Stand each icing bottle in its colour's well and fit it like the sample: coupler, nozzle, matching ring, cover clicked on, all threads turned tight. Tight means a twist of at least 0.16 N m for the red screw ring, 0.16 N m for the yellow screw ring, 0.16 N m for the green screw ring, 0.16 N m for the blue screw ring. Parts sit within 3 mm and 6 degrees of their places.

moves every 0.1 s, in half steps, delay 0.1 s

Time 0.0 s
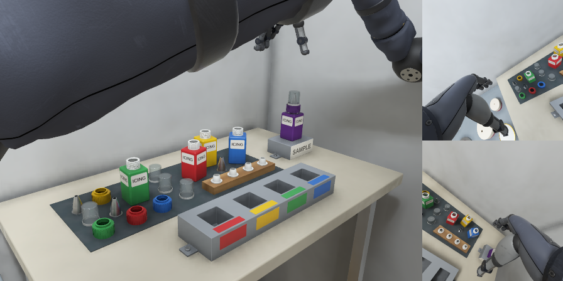C520 R538518449500600500430500571096t515488623i521606624m504606625r487607622l472604602e611524449 L461510364500600500570500429096t515512623i521394624m504394625r487393622l472396602e473504279

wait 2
Li501500500r500511501l500502501
Li502500500m501500500r500542494l502524507
Lm502500500r502564467l506554496
Li502500500r503552448l507562468
Lr502525453l504539454
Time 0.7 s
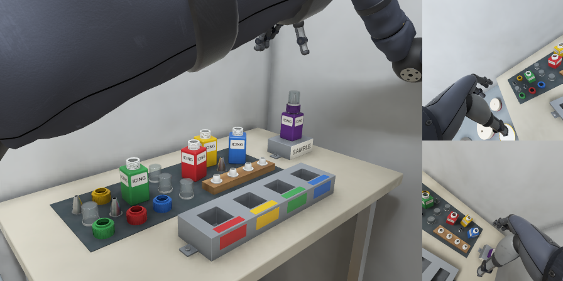C520 R538518449500600500430500571096t515488623i521606624m504606625r487607622l472604602e611524449 L461510364500600500570500429096t515512623i523395624m505394625r488435615l474421609e473504279

Lr501504475l502513465
Ll501500485
Lt500499500i500501500m500501500r500500497l501500493
R498492504 L507496510t500491501i500512501m500509500
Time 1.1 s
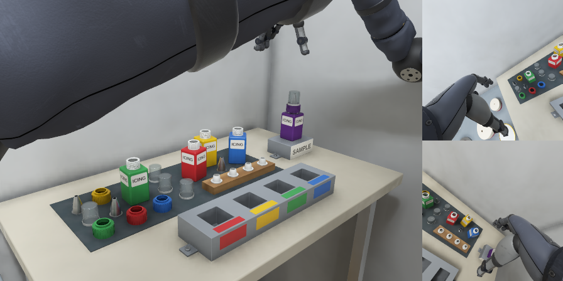C520 R538518449500600500430500571096t515488623i521606624m504606625r487607622l472604602e611524449 L461510364500600500570500429096t515512623i524395624m506394625r490460568l479461564e473504279

R493478510e491478517 L515494527t500489501i500515501m500512500
R478468532e492452535 L529500555t500485501i500513500m500512500e482510566
R458466561e497430549 L545512586t500487500i500511500m500512500e479508591
R445474579e500420550 L555524605t500487500i500512500m500512500e482508607
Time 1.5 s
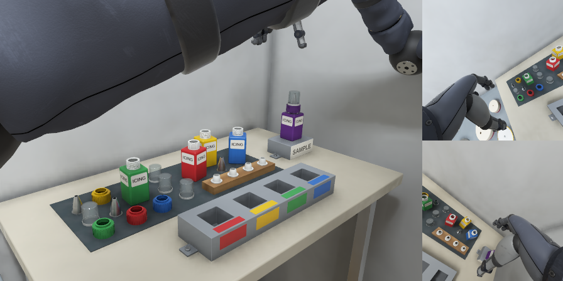C520 R536513452500600500430500571096t515488623i521606624m504606625r487607622l472604602e610519452 L465510370500600500570500429079t515501624i524409625m506405625r490460566l479461559e470506287

R441482586e492434535 L560530611t500486500i500513500m500512500e491506610
R439490587e477458516 L560534608t500488500i500506500m500512500e504514612
R439496584e466472505 L560536605t500496500i500505500m500505500e518522612
R441504580 L560540605t500498500m500505500e528524608
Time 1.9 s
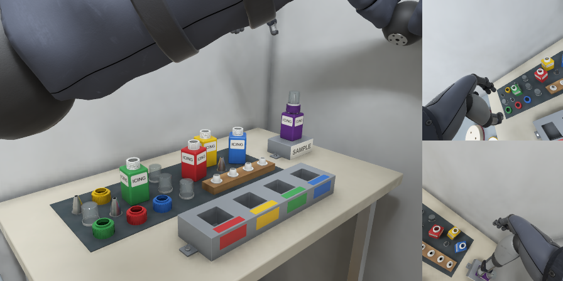C520 R523509470501600499430501571096t515488623i521606624m504606625r487607622l472604602e607505460 L477516394500600500570500429049t515485624i524423625m506419625r490460566l479461559e468508311

R445510576 L560542605t500498500
R457516562 L559544604t501483497i499508499m500509498r500499498l500499498
R470518542 L559546604t500495499i500503499m500503499r500499500l500499500
R482516522 L558548602t501485497i499508499m500508498r500499498l500499499
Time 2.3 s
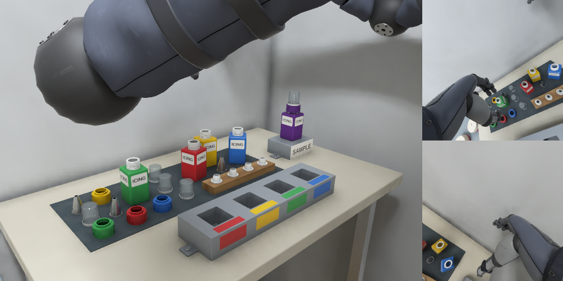C520 R512511486501600499430501571096t515488623i521606624m504606625r487607622l472604602e599500460 L490525417500600499570499429039t515479624i524426625m506425625r490460566l479461559e476512334

R493510507 L556552601t499508501i501496500m501497501r500500501l500500501
R499506501 L556554601i500496501e556502574
L555558599e560498573
L553564598e564500569
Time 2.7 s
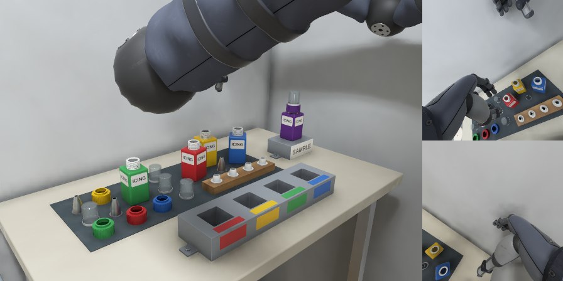C520 R509513489500600500430500571096t515488623i521606624m504606625r487607622l472604602e597501459 L502536440500600499570499429034t515477624i524427625m506427625r490460566l478461559e488514352

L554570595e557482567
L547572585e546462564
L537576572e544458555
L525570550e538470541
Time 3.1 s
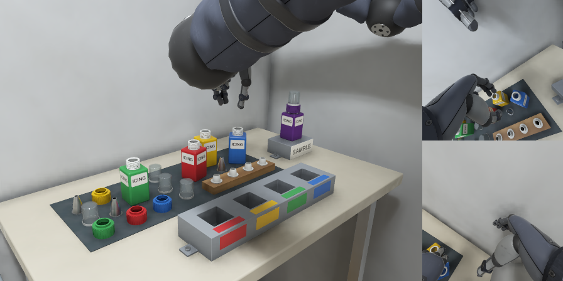C520 R509513489500600500430500571096t515488623i521606624m504606625r487607622l472604602e598501459 L514551460500600499570500429041t515481624i523426625m507426625r490460566l478461559e501510368

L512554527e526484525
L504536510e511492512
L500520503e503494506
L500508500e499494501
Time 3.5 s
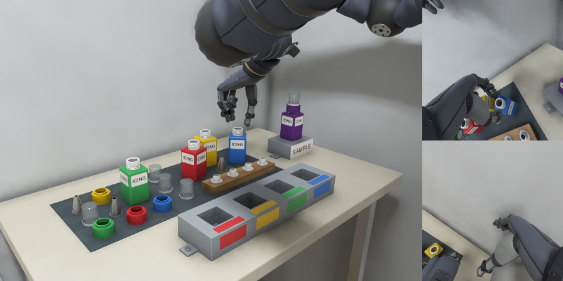C520 R509514489500600500430500571096t515488623i521606624m504606625r487607622l472604602e598501459 L518563468500600500570500429041t515481624i523426625m507426625r490460566l478461559e507505374

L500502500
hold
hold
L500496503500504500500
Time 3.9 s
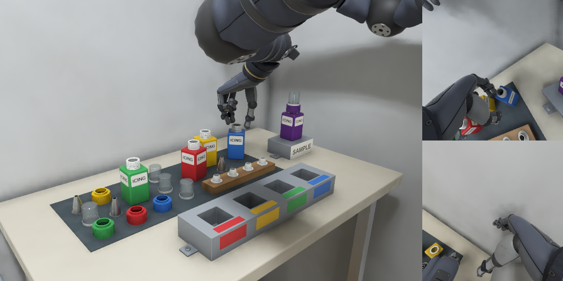C520 R509513489500600500430500571096t515488623i521606624m504606625r487607622l472604602e598501459 L518564468500600500570500429041t515481624i523426625m507426625r490460566l478461559e507504375

L498494507500510500500
L498494516500516500500
L498498521500522500500
L499498523500524500500
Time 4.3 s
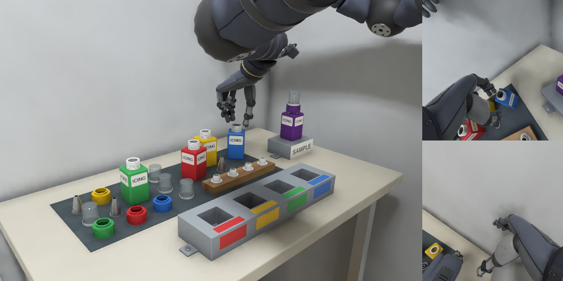C520 R509513489500600500430500571096t515488623i521606624m504606625r487607622l472604602e598501459 L518563470500600500563500423041t515481624i523426625m507426625r490460566l478461559e507503375

L499500523500522500500
L499502517500516500500
L500502511501512501500
L500502506
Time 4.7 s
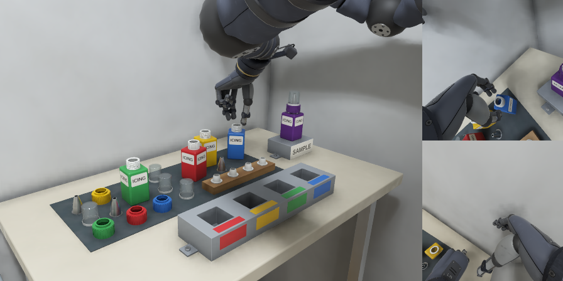C520 R509514489500600500430500571096t515488623i521606624m504606625r487607622l472604602e598501459 L518564475500600499551500414041t515481624i523426625m507426625r490460566l478461559e509502376

L500504503501502499500
hold
hold
hold
L500510500t500495500i500505500m500505500
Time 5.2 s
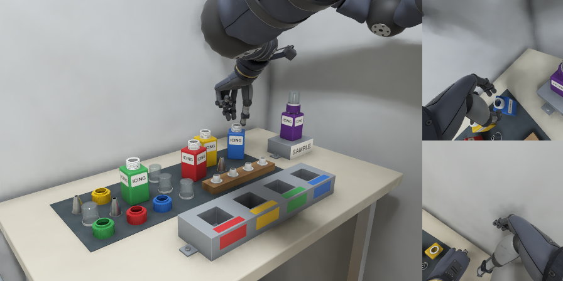C520 R509513489500600500430500571096t515488623i521606624m504606625r487607622l472604602e598501459 L518564475500600500550500413041t515481624i523426625m507426625r490460566l478461559e509503376

L499522499
L500524500i500505500
L501520499500502500500t500496500i500505500m500505500
L500510500i500505500m500505500
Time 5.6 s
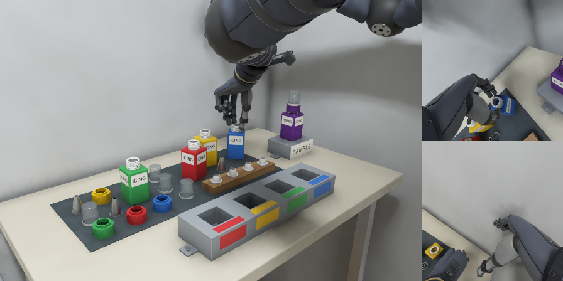C520 R509513489500600500430500571096t515488623i521606624m504606625r487607622l472604602e598501459 L518568475500600500550500413032t515477624i523430625m507430625r490460566l478461559e511504376

Lt500497500i500505500
L500500500t500497500i500505500m500505500
Lt500497500i500505500m500505500
Lt500499500i500501500m500505500
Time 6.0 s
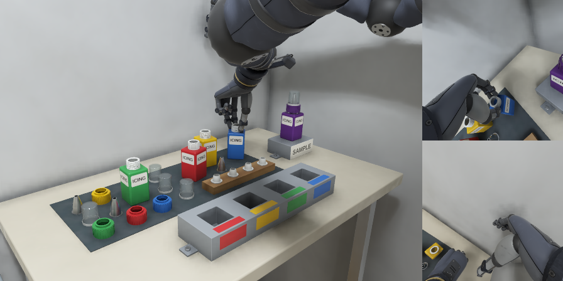C520 R509513489500600500430500571096t515488623i521606624m504606625r487607622l472604602e598501459 L518569475500600500549500413023t515474624i523436626m507435625r490460566l478461559e511505376

Lt501495499i500503499m499502499
Lt501488497i499505498m499504498r500500497l501500498
L501496499t502482495i499508497m499506496
L502480496r500500497l501500497
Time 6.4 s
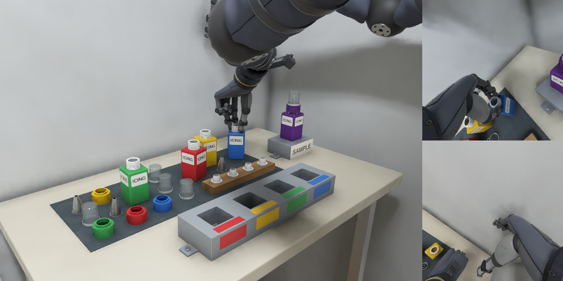C520 R509513489500600500430500571096t515488623i521606624m504606625r487607622l472604602e598501459 L518570475500600500549500413021t515473624i524437625m506437625r490460565l479461559e511505376

L506462489500504500500i499509497m500508497r500500497
L524448467500516500500r500500497l501500498e441486476
L542442439500528500500t501484496r500500497l500500498e422488461
L552452418500536500500r500500497l500500498e424496451
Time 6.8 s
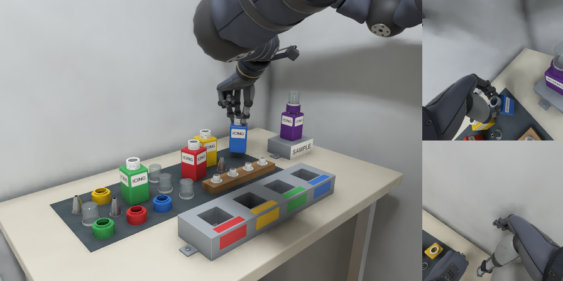C520 R509514489500600500430500571096t515488623i521606624m504606625r487607622l472604602e598501459 L520563472500600500544500410019t515472624i524437625m506437625r490460562l479461556e504503374

L556466414499540499500e436500450
L561478413497540500500t501484495r500499497l500499498e449502455
L561484413497540500500e456500459
L561490413499540499500e462502459
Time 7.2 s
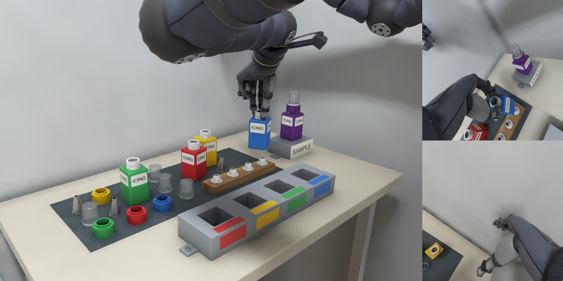C520 R509513489500600500430500571096t515488623i521606624m504606625r487607622l472604602e598501459 L532555454499600501518501402019t515472624i524437625m506437625r490460559l479460554e490503363

L559496411499540499500r500499499l500499498e469502464
L559502414499536499500e476504468
L553506422499532499500e482506475
L543510441499524499500r499499499e489510480
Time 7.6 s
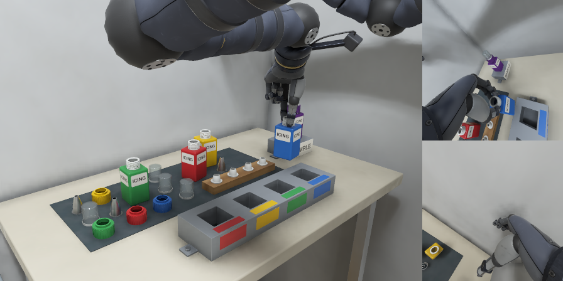C520 R509513489500600500430500571096t515488623i521606624m504606625r487607622l472604602e598501459 L544553436500600501490500401019t515471624i524437625m506437625r490459557l478459551e483503355

L528514460499516499500e496510487
L516512479e499506493
L506510492500502500500
hold
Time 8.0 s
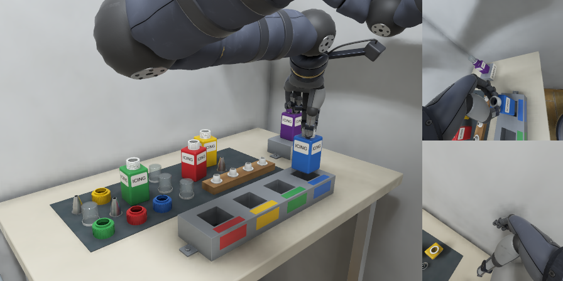C520 R509513489500600500430500571096t515488623i521606624m504606625r487607622l472604602e598501459 L551556426500600500477500403019t515471624i524437625m506437625r490458556l478459551e482505352

hold
hold
L499500501500502500500
L497504503500504500500
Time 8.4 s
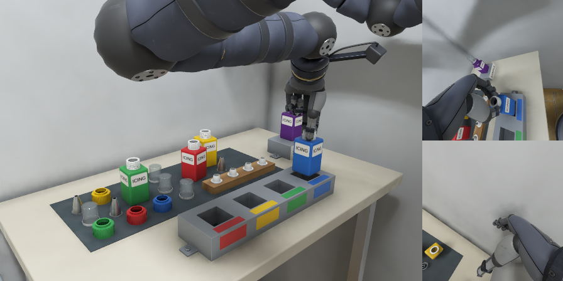C520 R509513489500600500430500571096t515488623i521606624m504606625r487607622l472604602e598501459 L551557426500600500477500403019t515471624i524437625m506437625r490458556l478459551e482506352

L497512500500504500500
L500522500
L501530499
L501532499
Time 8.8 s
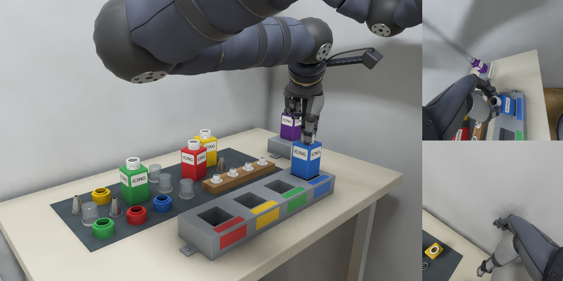C520 R509514489500600500430500571096t515488623i521606624m504606625r487607622l472604602e598501459 L551560426500600500474500403019t515471624i524437625m506437625r490458556l478459551e482507351

L500530500
L500526500
L500518500
L501512499
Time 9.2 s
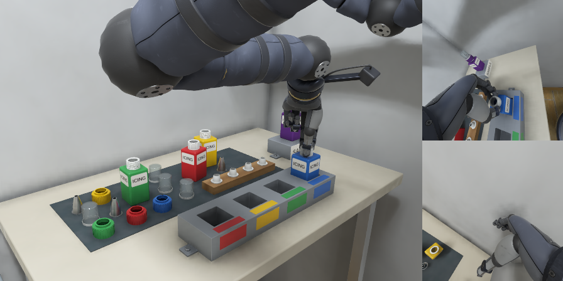C520 R509513489500600500430500571096t515488623i521606624m504606625r487607622l472604602e598501459 L551567426500600500474500403019t515471624i524437625m506437625r490458556l478459551e483510350

hold
hold
Lt501488497i499507499m500506498r500499500
Lt500496499i500502499m500502499r500499500
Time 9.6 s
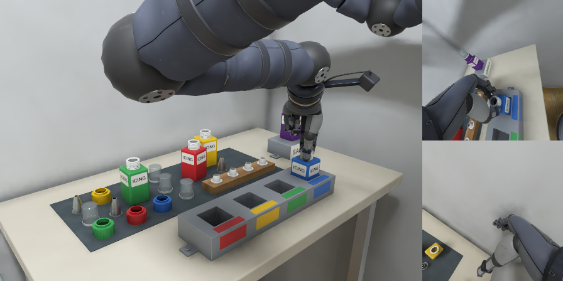C520 R509513489500600500430500571096t515488623i521606624m504606625r487607622l472604602e598501459 L551568426500600500474500403019t515471624i524437625m506437625r490458556l478459551e484511350

Lt500501500i500499500m500499500r500501500
Lt500502500i500498500m500498500r500501500
Lt500503500i500497500m500497500
L500496500t500504500i500496500m500496500
L499482501t500508500i500490500m500490500r500500503l500500503
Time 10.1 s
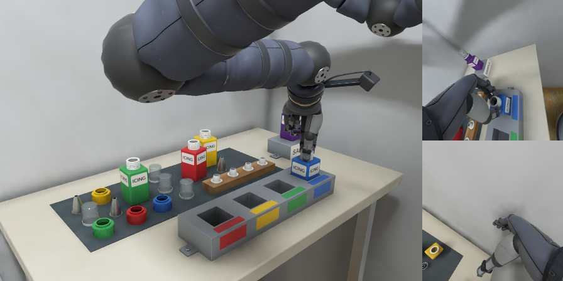C520 R509513489500600500430500571096t515488623i521606624m504606625r487607622l472604602e598501459 L551568426500600500474500403024t515474624i524435625m507435625r490458556l478459551e484511350

L491466503500496500500t500506500r500501504l500501503
L460460510500482500500r500501507l501502506e483476497
L424466522500464500500l500501503e478478488
L401476529500452500500r500501504
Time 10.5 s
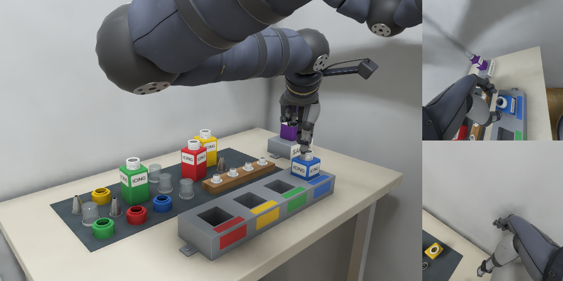C520 R509513489500600500430500571096t515488623i521606624m504606625r487607622l472604602e598501459 L547562427500600500480500402040t515481624i524426626m507426625r490459560l478460554e482508349

L393488529500446500500r500500502l500500502
L391496531500444500500r500500502
L393500532500442500500r500500502e497498497
L394504531499442501500l501500502
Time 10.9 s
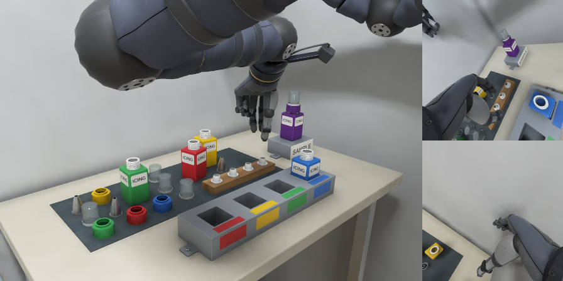C520 R509513489500600500430500571096t515488623i521606624m504606625r487607622l472604602e598501459 L524559434500600500519500402041t515481624i524425626m507425625r490460565l478460557e479507346

L396506532499444501500
L401512529500450500500
L411514525501456501500
L434516518501470501500
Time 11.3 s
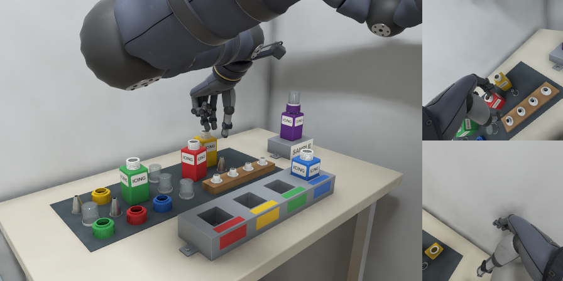C520 R509513489500600500430500571096t515488623i521606624m504606625r487607622l472604602e598501459 L502560440501600499557499418041t515481624i524425626m507425625r490460566l479461559e480507347

L460516513501484501500e507500510
L479514506500492503500e504498507
L491508503e501498504
L500504500500500500500
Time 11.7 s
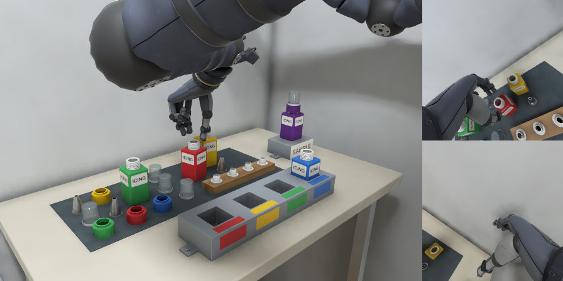C520 R509513489500600500430500571096t515488623i521606624m504606625r487607622l472604602e598501459 L491564443500600500570500428041t515481624i524425626m507425625r490460566l479460559e481508349

hold
hold
L500510500t500496500i499505500m500504500
L499522499t500495500i499506500m500505500
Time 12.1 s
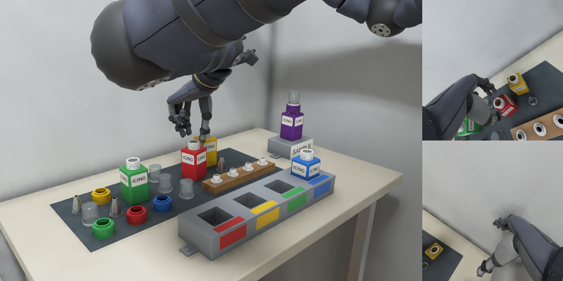C520 R509513489500600500430500571096t515488623i521606624m504606625r487607622l472604602e598501459 L491564444500600500570500428041t515481624i524425626m507425625r490460566l479460559e481508349

L500526500m500505500
L500520500t500496500i500506500m500505500
L500510500t500497500i500505500m500505500
L500504500t500497500i500506500m500505500
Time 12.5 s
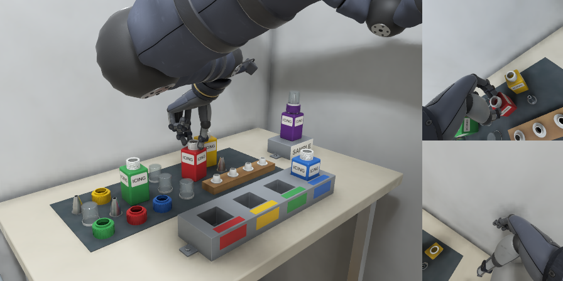C520 R509513489500600500430500571096t515488623i521606624m504606625r487607622l472604602e598501459 L491569443500600500570500428029t515476624i523433626m507432625r490460566l479460559e482510349

Lt500496500i500506500m500505500
Lt500496500i500503500m500505500
Lt500499500i500500499m500505500
Li500503499m500501499
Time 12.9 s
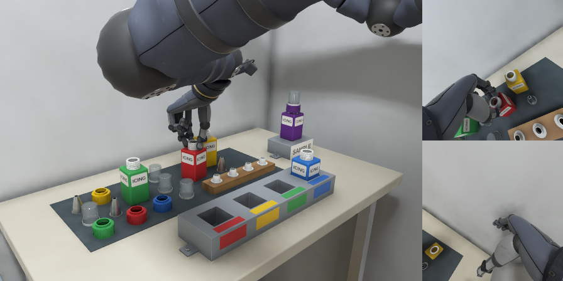C520 R509513489500600500430500571096t515488623i521606624m504606625r487607622l472604602e598501459 L491569444500600500570500428022t515474624i524437626m507437626r490460566l479460559e483510349

Lt501492498i499506498m500503498r500500499l500500499
L501496499t502485496i499509498m499505497r500500497l500500497
L502482496t502481495i499510497m499508497
L500464489t502483495r500500497
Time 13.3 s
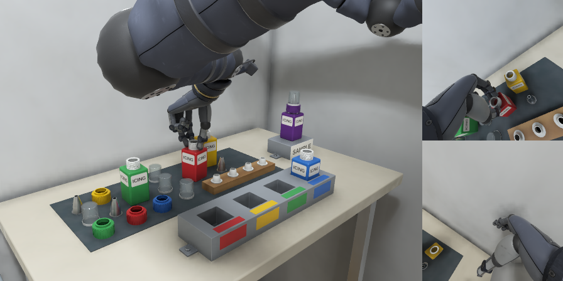C520 R509514489500600500430500571096t515488623i521606624m504606625r487607622l472604602e598501459 L491569443500600500570500428020t515473624i524438625m506438625r490460564l479460558e483510349

L507448461500504500500r500500497l501499498
L514442430500508500500i498510497l501499498e455478443
L517450407500512500500r500500497l501499498e453482426
L520464396500514500500r500500497l500500498e457486417
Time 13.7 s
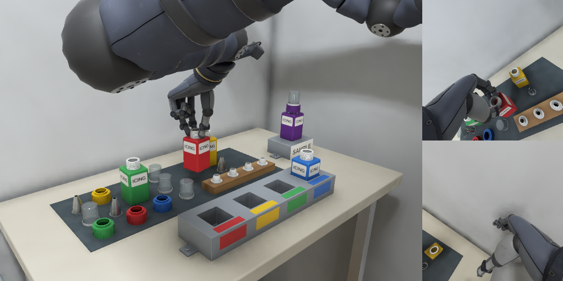C520 R509514489500600500430500571096t515488623i521606624m504606625r487607622l472604602e598501459 L493558433500600500567500426019t515472624i525438625m506438625r490460561l479460555e477507342

L523476390499514499500e465490413
L523484390499514499500r500499497l500500498e470490410
L523490390499512499500e476490407
L523496390499512499500e483488409
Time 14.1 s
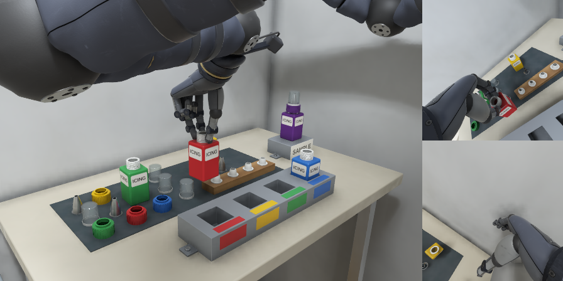C520 R509514489500600500430500571096t515488623i521606624m504606625r487607622l472604602e598501459 L498554410500600501559500419019t515472624i525438626m506438625r490460558l479459553e469504323

L520502396500512500500r500499499l500499499
L519508406499512501500
L515510431497508500500
L511514456499504499500t501484496r499499499
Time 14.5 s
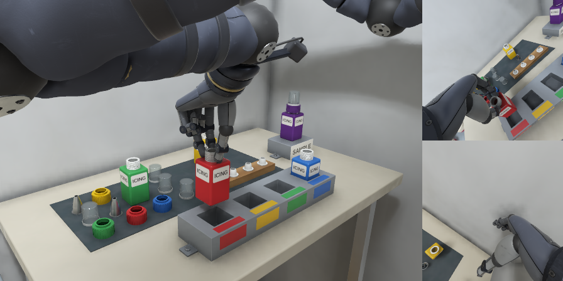C520 R509513489500600500430500571096t515488623i521606624m504606625r487607622l472604602e598501459 L502554388499600500552501414019t515472624i525438626m506438625r490459557l478458551e466503304

L505512479
L502508493
hold
L500500500
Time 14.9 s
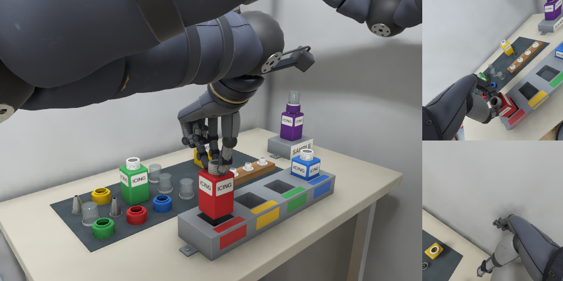C520 R509513489500600500430500571096t515488623i521606624m504606625r487607622l472604602e598501459 L503557384500600500551500414019t514472624i525438626m506438625r490458556l478458551e467503297

hold
hold
L500500503500494500500
L498504504500488500500
L500514503500490500500
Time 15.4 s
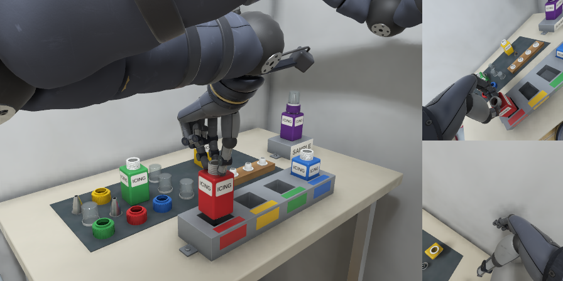C520 R509513489500600500430500571096t515488623i521606624m504606625r487607622l472604602e598501459 L503557384500600500553500415019t514472624i525438626m506438625r490458556l478458551e467503298

L500522500
L501528499
L501532499
L500532500e503506500
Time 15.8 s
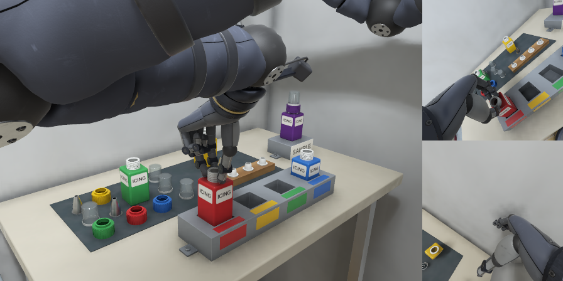C520 R509514489500600500430500571096t515488623i521606624m504606625r487607622l472604602e598501459 L503561385500600500556500417019t514472624i525438626m506438625r490458556l478458551e468506299

L500526500
L500518500
L501514499t503483495i497511497m500506498r500499499
hold
